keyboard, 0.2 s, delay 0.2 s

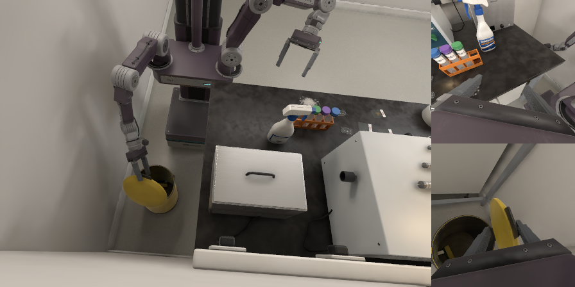R -272 1155 360, 27 60 -75, -29 -70 -66, 67. L 383 713 712, -34 68 -65, -75 22 62, 110. Camera 1716, 7 90 43, 100 -8 0

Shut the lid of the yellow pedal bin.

R> d10 f32 w33 q7 j3 z8
